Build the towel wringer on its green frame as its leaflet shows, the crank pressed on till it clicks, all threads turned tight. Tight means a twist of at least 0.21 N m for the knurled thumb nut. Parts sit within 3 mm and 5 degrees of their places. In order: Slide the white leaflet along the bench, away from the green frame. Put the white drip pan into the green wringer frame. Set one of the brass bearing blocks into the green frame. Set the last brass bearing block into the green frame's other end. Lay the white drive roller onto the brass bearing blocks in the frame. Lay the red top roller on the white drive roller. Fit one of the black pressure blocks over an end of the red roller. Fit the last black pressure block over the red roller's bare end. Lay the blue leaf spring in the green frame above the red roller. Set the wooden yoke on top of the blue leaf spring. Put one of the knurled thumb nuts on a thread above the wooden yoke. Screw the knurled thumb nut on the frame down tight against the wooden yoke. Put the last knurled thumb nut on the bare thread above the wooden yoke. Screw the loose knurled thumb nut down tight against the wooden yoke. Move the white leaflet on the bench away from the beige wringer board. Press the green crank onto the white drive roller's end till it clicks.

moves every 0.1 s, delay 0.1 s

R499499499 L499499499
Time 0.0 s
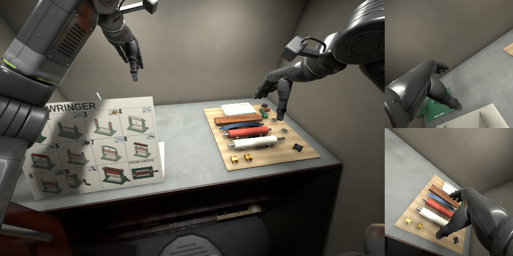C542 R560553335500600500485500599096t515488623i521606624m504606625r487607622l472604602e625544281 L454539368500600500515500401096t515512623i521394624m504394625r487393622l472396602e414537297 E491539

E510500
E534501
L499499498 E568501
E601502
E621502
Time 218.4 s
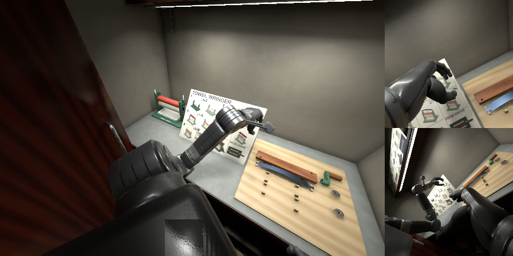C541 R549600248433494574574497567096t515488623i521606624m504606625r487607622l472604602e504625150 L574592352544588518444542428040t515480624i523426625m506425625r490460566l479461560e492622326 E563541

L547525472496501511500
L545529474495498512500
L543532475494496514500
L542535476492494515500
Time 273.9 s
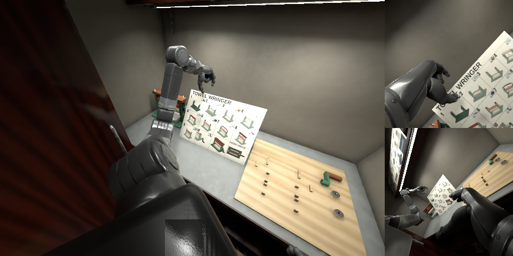C541 R549601248433494574574497567096t515488623i521606624m504606625r487607622l472604602e504624150 L526567404526595515423530443031t515485625i515421626m506457574r490459566l478461560e471595352 E563541

L548501465501500497500t500498500
L548501465501500497500t500497500
L549502465501500497500t500497500i500504500
L549502465501500497500t501490498i501511498m500500497r500500498l501499498e526506496
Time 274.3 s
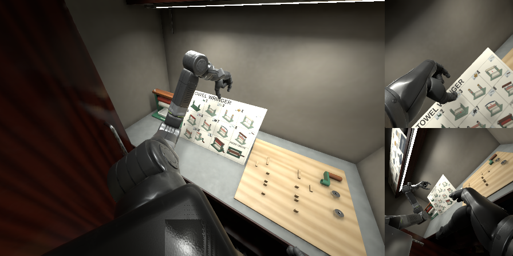C541 R549601248433494574574497567096t515488623i521606624m504606625r487607622l472604602e504624150 L544568390529594516424533444028t515483625i515424625m506457574r490459566l478461560e478597351 E563541

L548501465501500496500t500499500i500499500m500499500r500501500l501500500e529507495
L548501464t500501500m500500501
L548502465501501497500i499494501r500500501l500500501
L548502465501501497500
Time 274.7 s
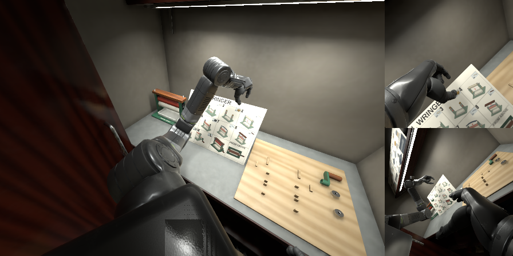C541 R549601248433494574574497567096t515488623i521606624m504606625r487607622l472604602e504624150 L563569376533593518426537444025t515481624i515425625m506456574r490460566l479461560e490599349 E563541

L548502465501500497500
L548501464501500497500
L548502464501500497500
L548503464501500497500
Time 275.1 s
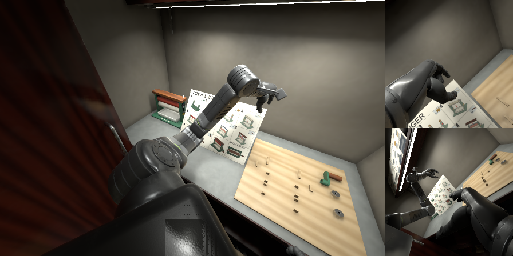C541 R549601248433494574574497567096t515488623i521606624m504606625r487607622l472604602e504625150 L581570362536591519427541445026t515482624i515425625m506457575r490460566l479461560e504600345 E563541

L546505464501500498500
L545509463
L543513462500500500500
L541518461499499501500
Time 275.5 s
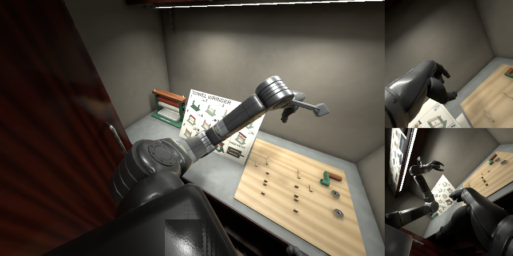C541 R549601248433494574574497567096t515488623i521606624m504606625r487607622l472604602e504625150 L599573348538590520428542445026t515482624i515425625m506457575r490460566l479461560e518601338 E563541

L538522461498499503500
L535526461497499504500
L532529462497499505500
L529533462496498506500e519501478
